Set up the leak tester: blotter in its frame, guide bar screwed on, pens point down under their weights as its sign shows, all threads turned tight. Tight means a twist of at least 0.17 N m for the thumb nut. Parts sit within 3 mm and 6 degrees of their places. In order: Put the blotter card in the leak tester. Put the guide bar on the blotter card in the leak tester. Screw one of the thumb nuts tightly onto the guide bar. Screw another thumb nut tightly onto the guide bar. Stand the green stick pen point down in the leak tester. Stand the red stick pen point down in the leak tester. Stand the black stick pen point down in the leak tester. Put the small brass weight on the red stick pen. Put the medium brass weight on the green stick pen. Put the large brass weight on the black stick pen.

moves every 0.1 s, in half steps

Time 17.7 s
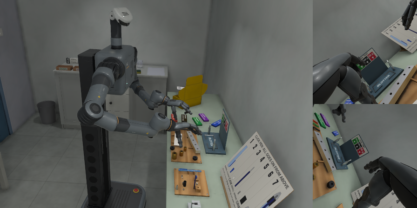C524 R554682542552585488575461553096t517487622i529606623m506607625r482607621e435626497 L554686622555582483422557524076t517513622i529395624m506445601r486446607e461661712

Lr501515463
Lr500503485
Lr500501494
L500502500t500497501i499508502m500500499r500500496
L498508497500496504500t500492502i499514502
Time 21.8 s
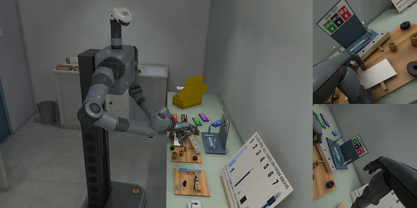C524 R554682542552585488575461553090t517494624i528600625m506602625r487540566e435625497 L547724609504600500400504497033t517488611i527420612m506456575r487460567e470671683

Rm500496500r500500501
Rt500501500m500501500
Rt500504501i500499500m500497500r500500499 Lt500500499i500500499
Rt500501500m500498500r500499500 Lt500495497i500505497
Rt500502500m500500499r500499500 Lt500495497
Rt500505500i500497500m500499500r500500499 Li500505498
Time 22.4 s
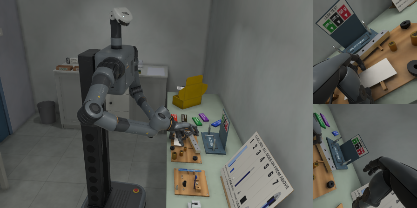C524 R554682542552585488575461553080t517500624i528596625m506597625r487540566e435625497 L547724609504600500400504497029t517485609i527423610m506456575r487460567e470671683

Rt500506500i500496500m500498500r500500497 Lt500501500i500499500
Rt500498500i500501500r500501500 Lt500499501i500501500m500500499r500500499
Ri500502500 Lt500498501i500502500m500500497r500500497
Rr500500502 Lt501496499i500504499
Lt500496498m500500497r500500497
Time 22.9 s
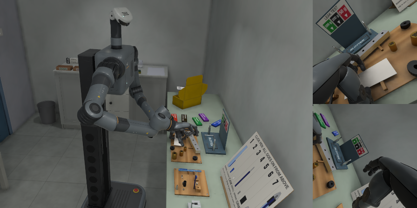C524 R554682542552585488575461553080t517499624i528595625m506596625r487541566e435625497 L547724609504600500400504497027t517484609i527424609m506456572r487460564e470671683

Lm500500497r500500497
Lt500495499i500505499m500500497r500500497
Lm500500497r500500497
Lm500500497r500499497
Rt500499500
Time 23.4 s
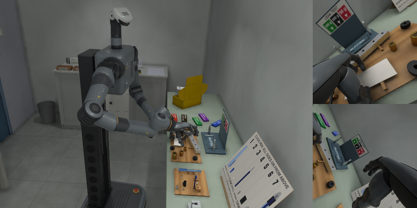C524 R554682542552585488575461553080t517499624i528595625m506596625r487540567e435625497 L547724609504600500400504497026t517483608i527424609m506456568r487460560e470671683

R500498500t500505500i500495500m500494500 L500498500m500500497
Rt500510500i499489500m500489500 L500492500r500499499
R501498502t500510500i499489500m500488500 L500484500
Rt500509500i499489500m500488500 L500478500
Rt500509500i499490500m500489500 L503474501
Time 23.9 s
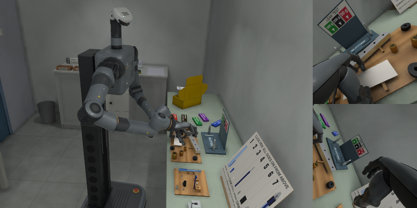C524 R554682542552585488575461553058t517508624i527583625m506583625r487540567e435625497 L547721609504600500400504497026t517483608i527425610m506456565r487458558e470671683

R499500498t500509500i500496500m500495500 L507468500
Rt500502500m500499500 L522466499
Rt500501499i500497499m500497499r500500499 L543468498500498500500
Rt500501500i500497500m500498500r500500501 L565474497e559488491
Rt500501500i500499500m500499500r500500501 L583484496500498500500e579482493
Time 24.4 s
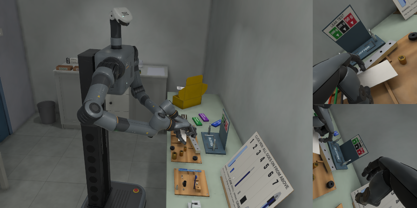C524 R554682542552585488575461553045t517515624i526576624m506576624r487540566e435625497 L556713609503600500400503496026t517483608i527425610m506456565r487458558e477669681

Rt500506500i500498500m500497500r500500499 L596494498500496500500e576480484
Rt500501500i500499500m500499500r500500499 L597498497500496500500e577472481
R501498502t500505499i500497499m500498499 L597498497e579464482
R498500501t499500500i500501500m500502500r500500501 L599500496499498498500e575462477
Ri500501500 L596504495499496498500e575458475
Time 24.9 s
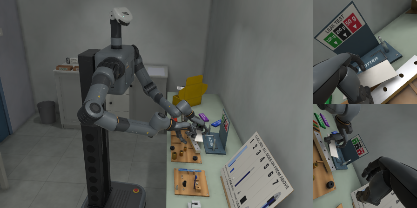C524 R554682542552585488575461553038t517519623i526574624m506574624r487540566e435625497 L582712608503600500400503493026t517483608i527425610m506456565r487458558e498661677

L592510495500496500500e566458466
Rt500499500 L578518499e546464459
L557528499499498498500e528474461
R500498500 L537530499499498498500
L516528500
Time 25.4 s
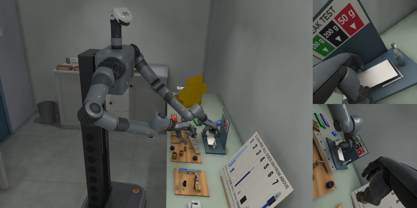C524 R554682542552585488575461553042t516518624i526576624m506576624r487540567e435625497 L601718608503600500401503490026t517483608i527425610m506456565r487458558e510652667

L504520500
hold
L498502501
hold
hold
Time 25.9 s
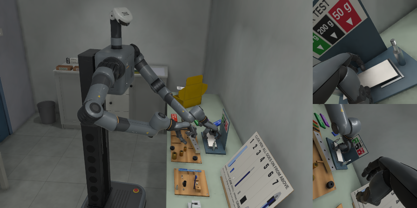C524 R554682542552585488575461553042t516518624i526576624m506576624r487540567e435625497 L601720608503600500401503490026t517483608i527425610m506456565r487458558e510652665

L499502498497500499500
L499504498491500501500
L500506500488500500500
R498500501 L500508500487500498500
L498512501490498499500
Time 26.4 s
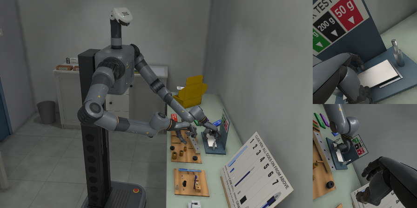C524 R554682542552585488575461553042t516518624i526576624m506576624r487540567e435625497 L601721607504600493401503490026t517483608i527425610m506456565r487458558e509653667

L498514501
L500512500
L502510499t501496500i499504498
L500508500t501498500i500502499
R500500500 Lt500501500i500499500
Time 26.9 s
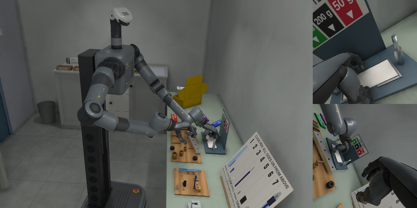C524 R554682542552585488575461553042t516518624i526576624m506576624r487540567e435625497 L601724607504599491401503489026t517483608i527425609m506456565r487458558e508654666

hold
L500500500t500502500i500498500
L500498500t499503501i500497500
L500494500t499505503i500496502
Lt500505503i500496503
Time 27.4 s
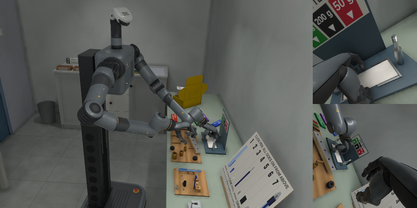C524 R554682542552585488575461553042t516518624i526576624m506576624r487540567e435625497 L601724607504599491401503489030t517485609i527421610m506456565r487458558e508654667

Lt500504503i500498503m500500502r500501502
Lm500500504r500501503
hold
Ri500501500 L500502500
R503506510504500502500t500499500m500501500 L498494501t501502501
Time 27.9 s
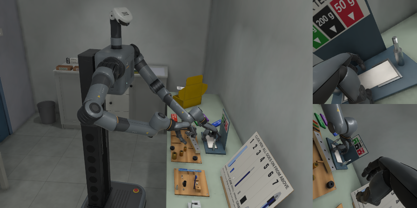C524 R554682542552585488575461553042t516518624i526576624m506576624r487540567e435625497 L601723607504599491401503489034t516488611i527419613m506456569r487459561e508654667

R511514526509504508500i500501500 L496484500
R516522544517506513500 L494468506501502497500m500500501r500500502
R523530559522508517500 L488454516502506496500t500499500m500500504r500500503
R525536567525510520500 L480442530507512492500t500499499m500500505r500500504
R524536569525510520500 L476432542509516488500r500500503
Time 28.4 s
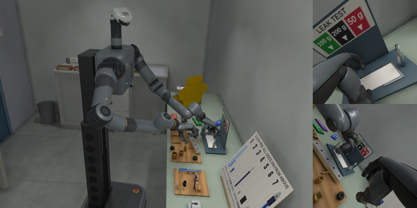C524 R559689554540592500583464542043t516517624i526577624m506577625r487540567e447630499 L599713611507599493400507494034t517489612i527419613m506456572r487459564e506656676

R522538570525510520500 L469432558512522484500m500500502r500500503e481504594
R522538570526510522500 L461434569515526482500m500500501e474496607
R524538569526510522500 L457448581517526481500m500500501e465490611
R526536568525510520500 L455462586514526480500e456484611
R525538567526510522500 L452472593514528480500
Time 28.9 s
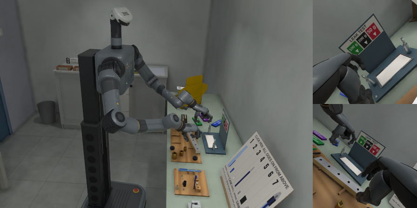C524 R565700574523595520593473526043t516517624i526577624m506577625r487540567e461640507 L589698630524597503404523518034t517488611i527419613m506456575r487459567e497655703

R523540568526510522500 L451476595514528480500
R523540568525510520500 L451480598516526479500
R522538566523510519500 L449482599516526479500
R519532556522510517500 L450482596514526480500
R516526544518508515500 L452482593515526482500e428426579
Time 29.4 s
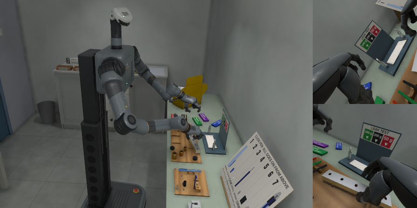C524 R570710592507591540598487512043t516517624i526577624m506577625r487540567e472649518 L576691655543590508418536544034t517488611i527419613m506456575r487459567e478643730

R512518528512504509500 L458486582514524485500e434432562
R504506511504502502500 L465490567511520487500e439448542
R500502500 L477494541507512492500
L490498519
hold
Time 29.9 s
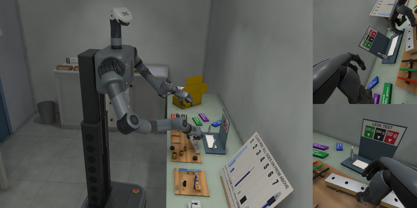C524 R571712596505589545599490509043t516517624i526577624m506577625r487540567e474650522 L568688670553584508429539559034t517488611i527419613m506456575r487459567e465631740

L503502501500500500500
hold
hold
R498498501
R498504501
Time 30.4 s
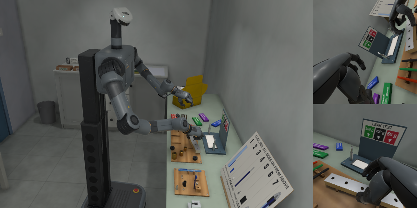C524 R571712596505589545599490509043t516517624i526577624m506577625r487540567e474650522 L568689670553584508429539559034t517488611i527419613m506456575r487459567e465631740

R500524500
R500540500
R500538500
R500524500t500504500i500497500m500497500
Rt500505500i500495500m500495500
